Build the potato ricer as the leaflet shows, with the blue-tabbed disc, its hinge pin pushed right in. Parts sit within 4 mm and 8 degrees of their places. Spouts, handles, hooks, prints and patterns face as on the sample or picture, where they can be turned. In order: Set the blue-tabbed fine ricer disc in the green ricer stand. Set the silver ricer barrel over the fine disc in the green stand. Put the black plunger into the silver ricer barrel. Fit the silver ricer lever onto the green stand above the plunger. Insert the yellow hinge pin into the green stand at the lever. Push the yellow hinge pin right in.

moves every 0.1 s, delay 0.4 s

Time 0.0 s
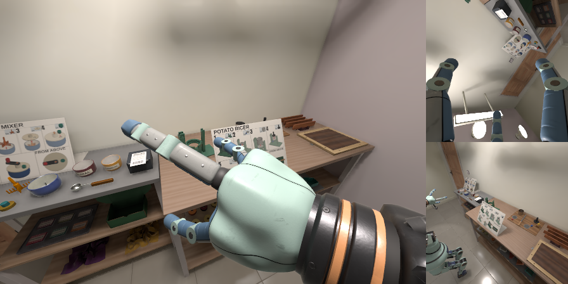C532 R490532287426517565434501425142t500418647i571541647m429541647e620544253

hold
R500498500e500498499
R500493500e500493496
R500487500e501486491
R500482500e501480489
R500477499e500478491
R500474500e500477493
R500477501e500478492
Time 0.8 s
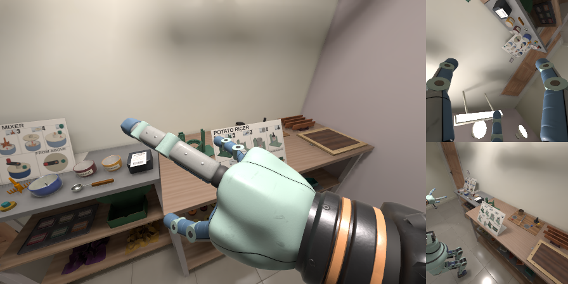C532 R490532288426517565434501425142t500418647i571541647m429541647e620544253

R500480500e500480493
R500481500e501480494
R500480500e500480494
R500479500e500479495
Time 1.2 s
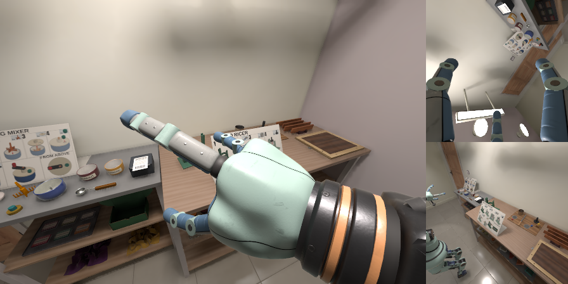C532 R489530289426517565434501425142t500418647i571541647m429541647e620544250

R500479500e500478496
R500479500e500478495
R500480500e501478493
R500480500501500500500e501478493
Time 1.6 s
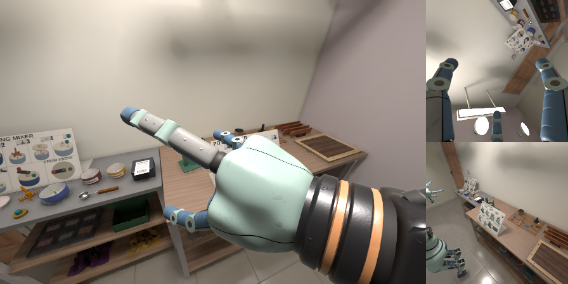C532 R489530289426517565434501425142t500418647i571541647m429541647e619543248

R500479500e500477493
R500480501e500477491
R500482501e500478490
R500485500e500479488
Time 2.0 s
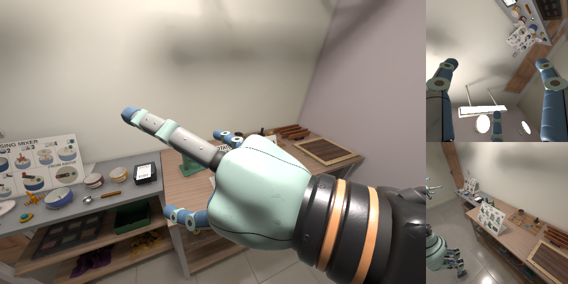C532 R489530290426517565434501425142t500418647i571541647m429541647e620543247

R500491500499500500500e501483488
hold
hold
hold
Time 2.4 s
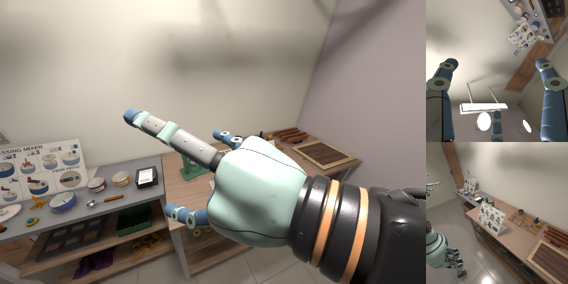C532 R489531290426516565434502425142t500418647i571541647m429541647e619543244

hold
hold
hold
B501499500
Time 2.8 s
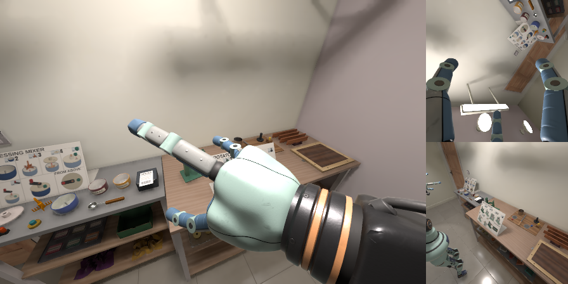C532 R489534291426517565434501425142t500418647i571541647m429541647e620542240

B502497501
B503494501
B504492501
B505490501
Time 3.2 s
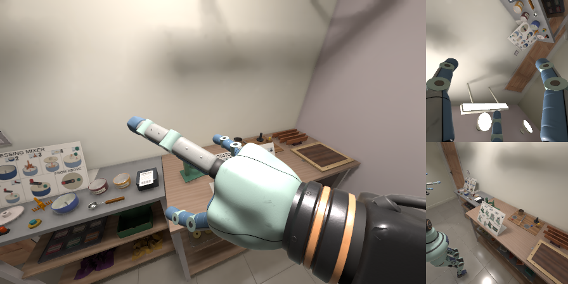C532 R489533291426517565434501425142t500418647i571541647m429541647e620542241

B506488502
B507485503
B509483503
B510481503
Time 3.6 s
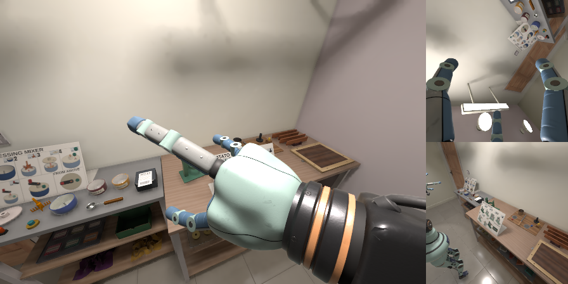C532 R489533291426517565434501425142t500418647i571541647m429541647e619542241

B510480503
B511478504
R500500499 B512476504
B514474504
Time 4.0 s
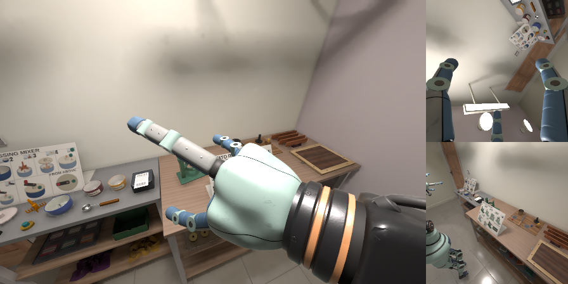C532 R489533291426517565434501425142t500418647i571541647m429541647e619542241

B515472504
B515471505
B515470505
B517468506
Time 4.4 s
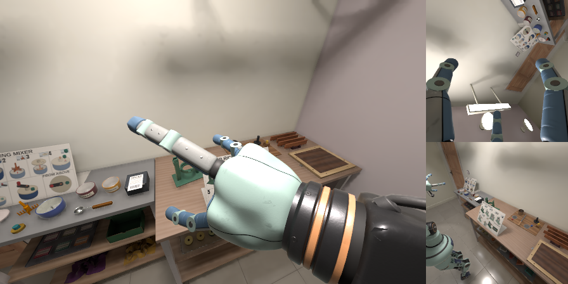C532 R489533291426517565434501425142t500418647i571541647m429541647e620542242

B518466506
B518465506
B518464506
B519463506
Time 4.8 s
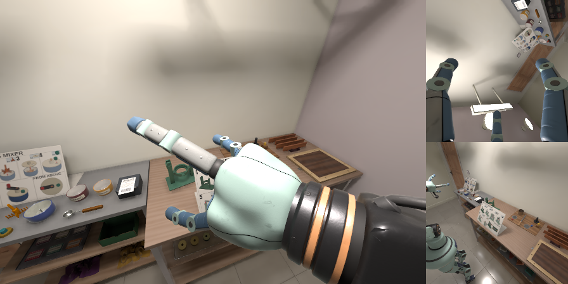C532 R489533291426517565434501425142t500418647i571541647m429541647e620542241

B519463506
B520462506
B520461506
B521460507
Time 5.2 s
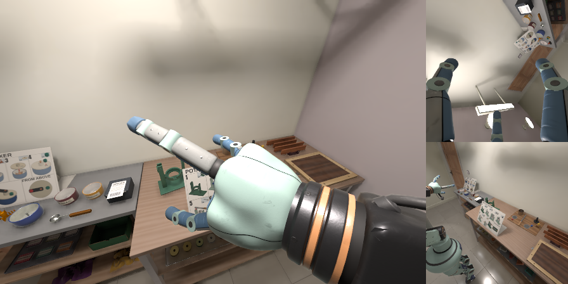C532 R489533291426517565434501425142t500418647i571541647m429541647e620542241

B520460507
B520460507
B521460506
B521460506
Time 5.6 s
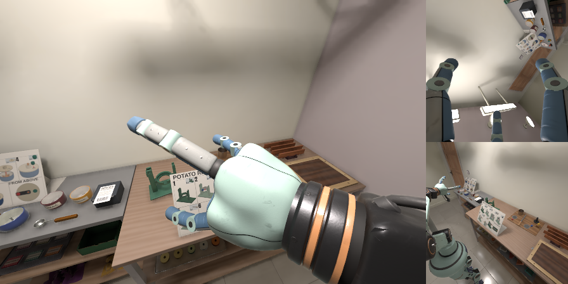C532 R489533291426517565434501425142t500418647i571541647m429541647e618542240

B521460507
B521460507
B521460507
B520462506
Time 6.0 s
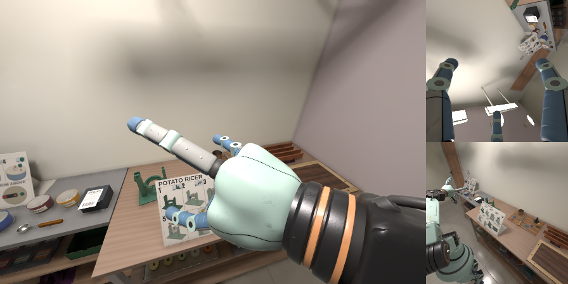C532 R489533291426517565434501425142t500418647i571541647m429541647e618542240

B519462506
B519463506
B519463506
B518465506
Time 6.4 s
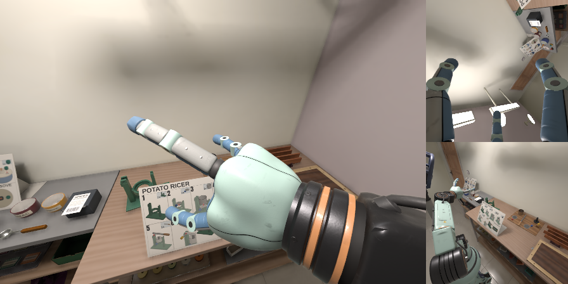C532 R489533291426517565434501425142t500418647i571541647m429541647e617542240

B518466506
B517467506
B516468505
B516469505
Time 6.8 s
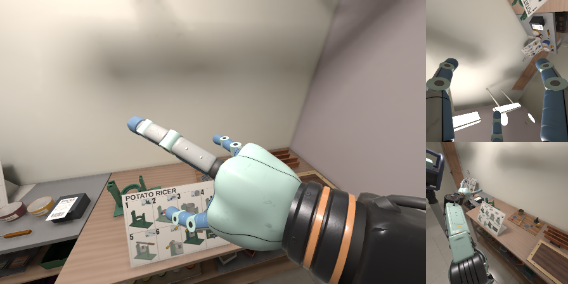C532 R489533291426517565434501425142t500418647i571541647m429541647e618542240

B515471505
B514474504
B513475504
B512477504
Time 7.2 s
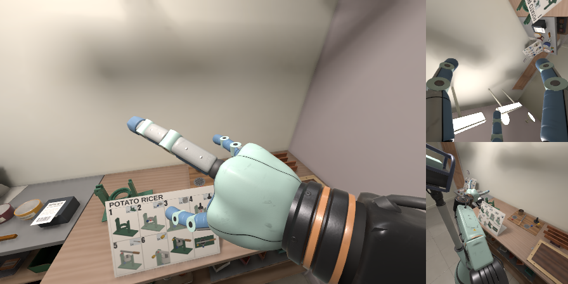C532 R489533291426517565434501425142t500418647i571541647m429541647e618542240

B511478504
B510480503
B509482503
B508485503
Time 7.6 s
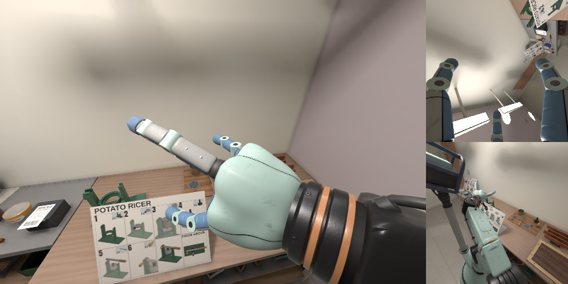C532 R489533291426517565434501425142t500418647i571541647m429541647e619542240

B507487502
B505489501
B504491501
B503494501
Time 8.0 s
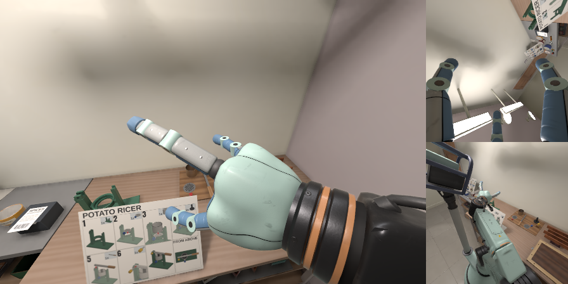C532 R489533291426517565434501425142t500418647i571541647m429541647e619542241

B503496501
hold
hold
hold
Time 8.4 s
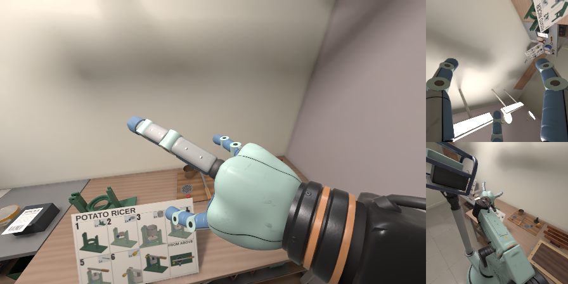C532 R489533291426517565434501425142t500418647i571541647m429541647e619542241

hold
hold
hold
R502505507494504502500t500508500i493496500m507496500
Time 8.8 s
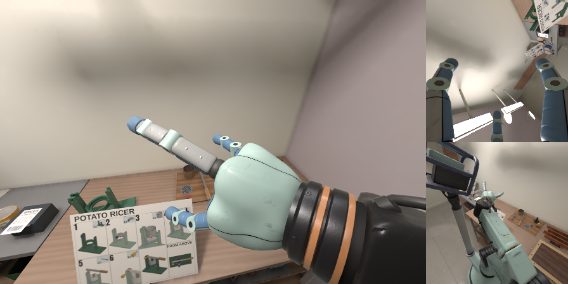C532 R489533291426517565434501425142t500418647i571541647m429541647e620542241

R504509514488509505500t500512500i490494500m510494500
R505513518484514507500t500511500i490495500m510495500
R506516522481516509500t500508499i491495499m509495499
R507517524481517510500t500506500i491495500m509495500
R507516523481518510500t500505500i491494500m509494500
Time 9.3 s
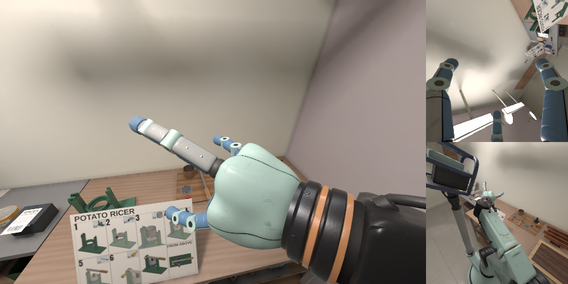C532 R489534292427518566433498426142t500420647i569540647m431540647e619541239

R507516523481519510500t500506500i490494500m510494500
R507516523483519510500t500507500i490494500m510494500
R507517523484519511500t500508500i490494500m510494500
R507517523484519512500t500508500i490494500m510494500
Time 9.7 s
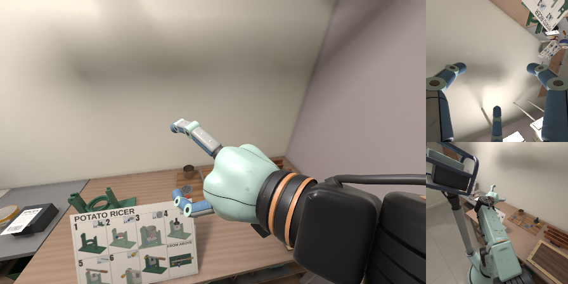C532 R492541301440529575420471447115t500433647i556532647m444532647e612536230

R507517522485520512500t500508500i490494500m510494500
R507517522485520512500t500508500i489494500m511494500
R506516523486520512500t500508500i489494500m511494500
R507517523487521512500t500511500i489494500m511494500
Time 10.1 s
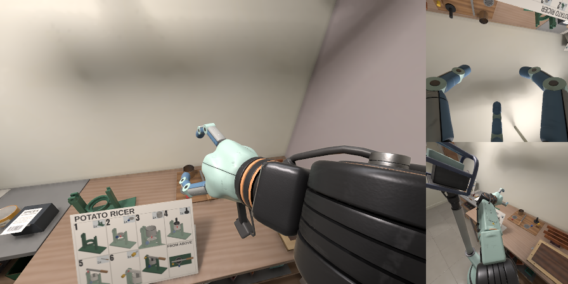C532 R495547310455541579416450477094t500440647i546526647m454526647e601529224

R507517522488521512500t500512500i489494500m511494500
R507517522488521513500t500512500i495497500m505497500
R507517522488522513500t500512500i495497500m505497500
R507518522489522513500t500513500i496498500m504498500
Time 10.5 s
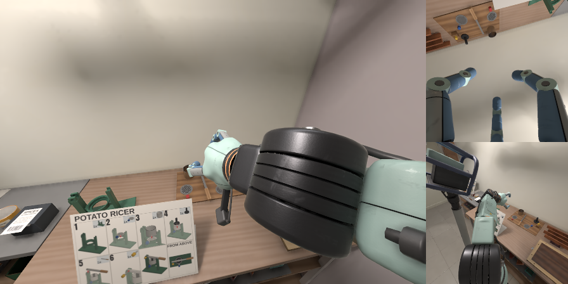C532 R499556322472554579428433520066t500452647i532518647m468518647e588522222

R506518522490522513500t500502499i496498498m504498498
R507518522491522513500t500509497i486492494m514492494
R507518521492523513500t500504499i496497498m504497498
R507518521492523513500t500512497i489493495m511494495
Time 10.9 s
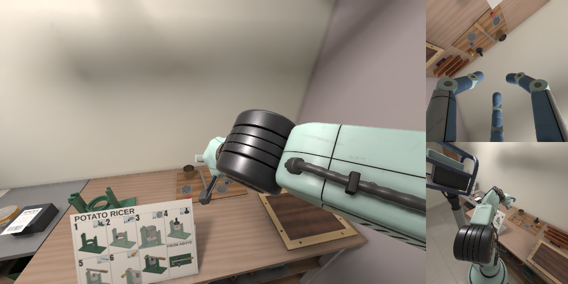C532 R502564331485565575454429553042t500466647i523513647m477513647e575517226

R507518522492523513500t500500502i507504503m493504503
R507518522493523512500t500502499i499500500m501500500
R507519522493524512500t500496502i508505504m492505504
R507519522494524513500t500498501i505503502
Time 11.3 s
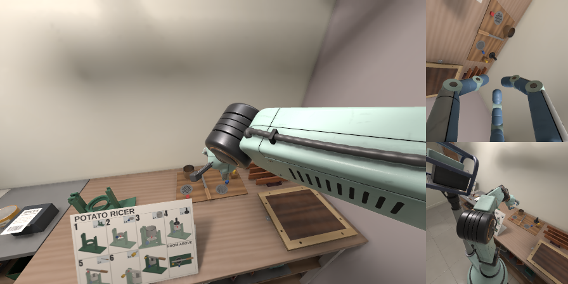C532 R505572341496573568489432573021t500476645i513508643m487508643e564514233

R507519522494524513500
R507519521495524512500
R507519521495524512500
R507519522495524512500
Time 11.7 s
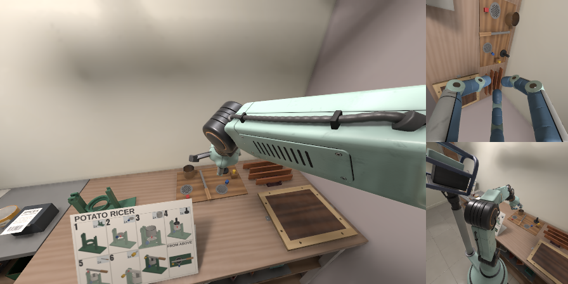C532 R508581350504581558529443577021t500479645i515509645m485509645e554512243

R507519522496524512500
R507520521496525511500
R507520521496525511500
R507520521496525511500
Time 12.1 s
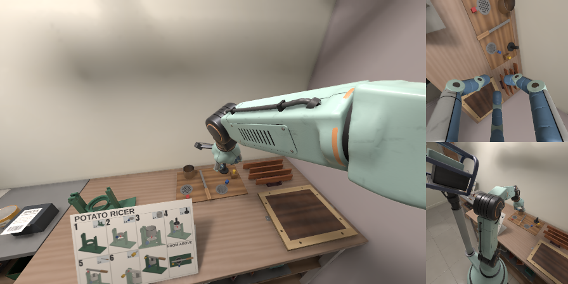C532 R512589359507587549565459564030t500477646i519511646m481512647e547513255

R507521521497525511500
R507521521497525511500
R507521521497525511500
R507521521497525511500
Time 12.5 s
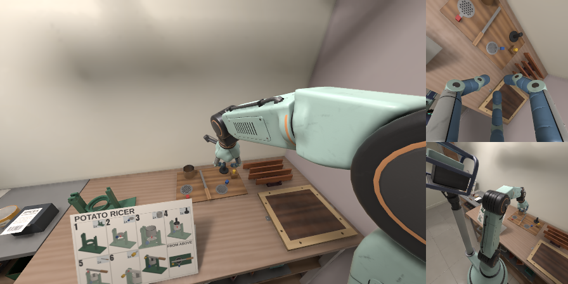C532 R514598368508592539590476537030t500477646i520511646m481512647e542516267

R506522521497525510500
R506523521496525510500
R506523520496525510500
R506522519497525510500
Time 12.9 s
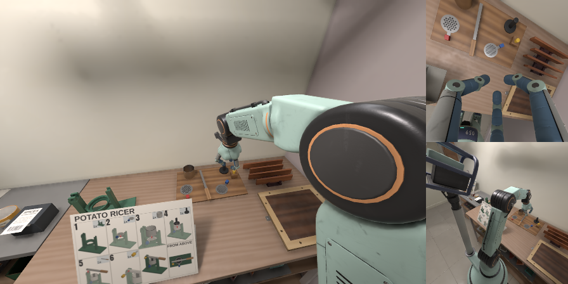C532 R517607377506595531600494501030t500477646i520511646m481512647e540521280

R506523519497525510500
R506524519496526510500
R505526519496526510500
R504526518496525509500
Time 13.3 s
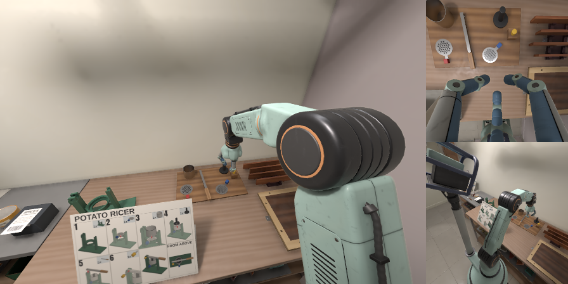C532 R520617386501597524593508463030t500477646i520511646m481512647e539528292

R503525515496523508500
R502522512496520507500
R501516509497514505500
R500511505498507503500
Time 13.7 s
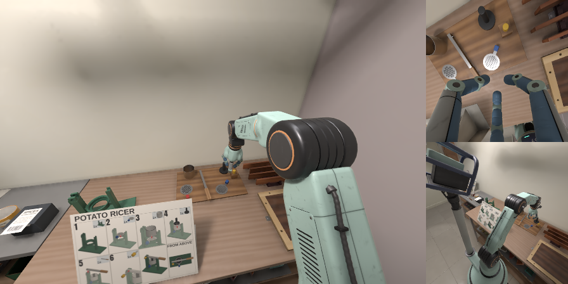C532 R522628395495598518569517430030t500477646i520511646m481512647e540536303

R500506502
R500503500
hold
hold
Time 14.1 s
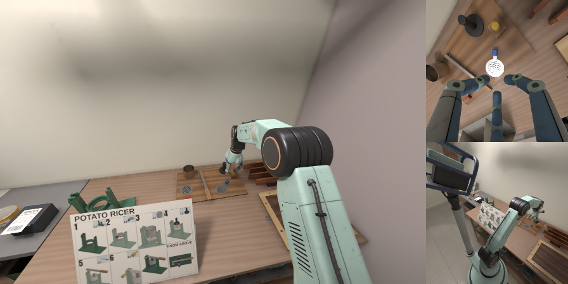C532 R523637400490598514545517412030t500477646i520511646m481512647e541544311

R499513509497500500500
R498527518494500500500
R498538524491499500500
R498544526490499500500
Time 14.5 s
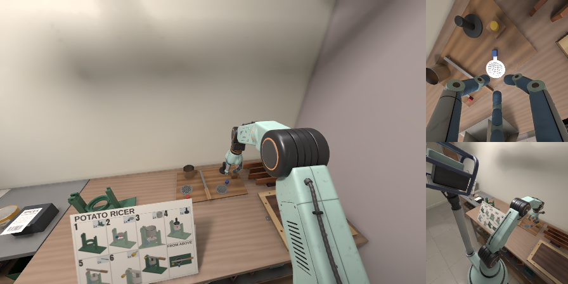C532 R523639401489598514542517411030t500477646i520511646m481512647e541545312

R499546522490499500500
R499542515492499500500
R499530508495499500500
R500516503
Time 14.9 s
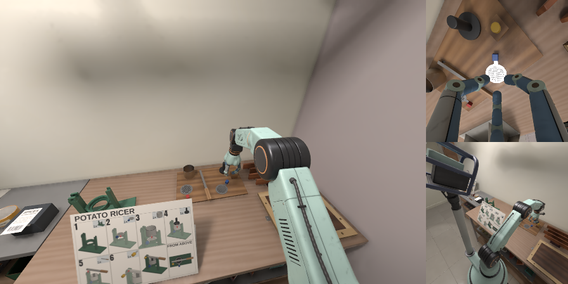C532 R522649407489599505542509410030t500477646i520511646m481512647e540558322

R500507501
R500503500
R500502500
hold
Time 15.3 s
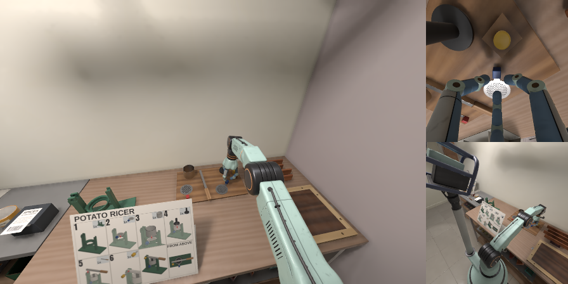C532 R521667413490599492544497410030t500477646i520511646m481512647e539587333

hold
hold
R500509500
R500518500500501500500
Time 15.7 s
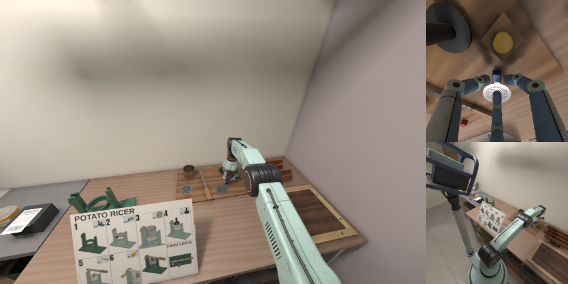C532 R521669413489599492544498410030t500477646i520511646m481512647e539588334

R500519500
R500512500
R500506500
R500505499
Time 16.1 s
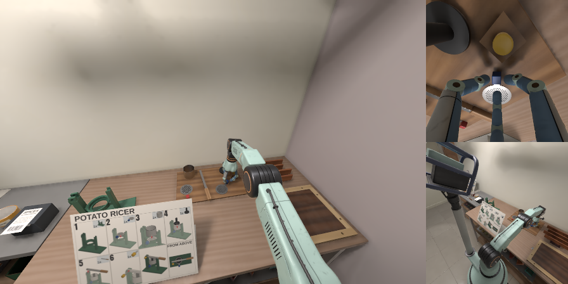C532 R521672413489599492544498410030t500477646i520511646m481512647e539589334

hold
Ri502501502
Ri503501502
hold
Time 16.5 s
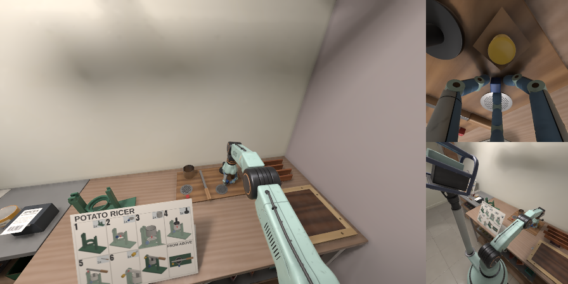C532 R522676413490599493543498410029t500477646i518511645m481512647e539592335

hold
R499503500i504502503
hold
hold
Ri505502503
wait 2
Rt500505500i497498501m504497500
hold
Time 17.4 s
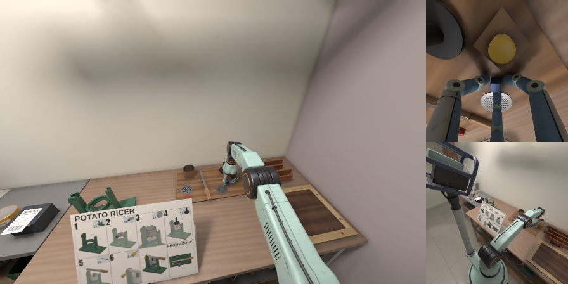C532 R522675413490599493543498410029t500477646i519511646m481512647e539592335

Rt500505500i496498500m505497500
R499503500t500505500i496497500m505497500
Rt500503499i497498499m505497498
Rt500510495i488493493m514492492
Rt500517491i479488487m521487486
Rt500519489i478487485m523486484
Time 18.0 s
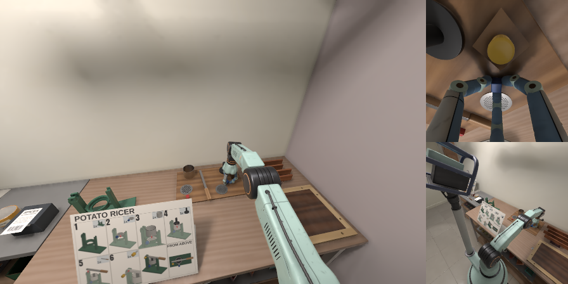C532 R522675413490599493543498410022t500481647i516509646m484510647e539592335

Rt500518490m522487485
Ri479487486m521487486
Rt500517491
hold
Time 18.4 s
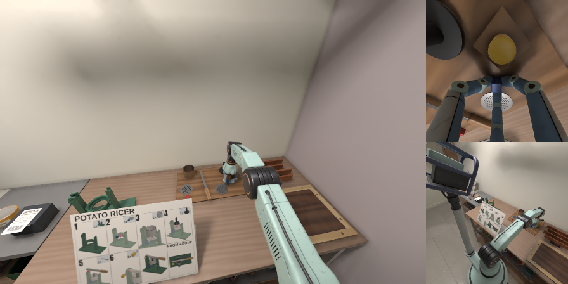C532 R522676413490599493543498410017t500483646i514508645m486508646e539592334

hold
R500493500
R500483500
R500473500t500515493i482489489m518489489
R500469499t500512494i486491492m514491492
R500474499t500513493i484489490m516490490
R500483499t500516492i481488488m519488488
R500492500t500518490i479487486m521487486
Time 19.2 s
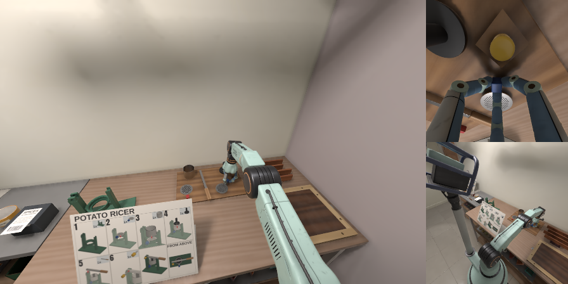C532 R522672413489599493543498410017t500483646i514508645m486508646e539590334

hold
hold
R500500500t500517491
hold
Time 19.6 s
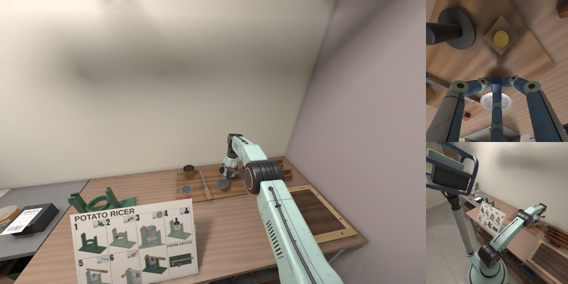C532 R522662413489599493543498410017t500483646i514508645m486508646e539584333

hold
B500503500
B500507500
B500511500
B500516500
